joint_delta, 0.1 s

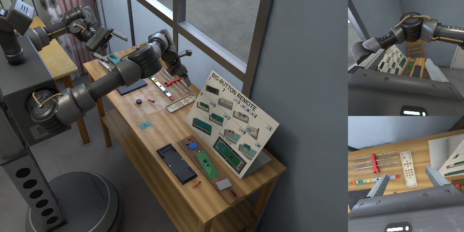R joints 108 9 -118 69 -60 6 -31, 715 -133 176, 39 2 -92, 5 -100 0, 99. L joints 86 17 -54 136 -51 -37 -83, 403 -104 444, 33 -94 -7, -87 -28 -40, 110. Torso joints 694. Base. Camera 10 -1120 1133, 39 59 -71, 83 -56 0

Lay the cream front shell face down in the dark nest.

R458502493501527464501475 B500500500
